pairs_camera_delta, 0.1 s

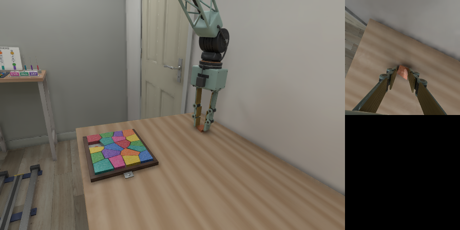R 130 35 818, -7 93 37, 71 31 -63, 41. Camera 356, 7 -93 -37

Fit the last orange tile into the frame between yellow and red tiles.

position x=+0 y=-10 z=-5 rotation rx=+0.0 ry=-0.5 rz=-0.2 grip=-2
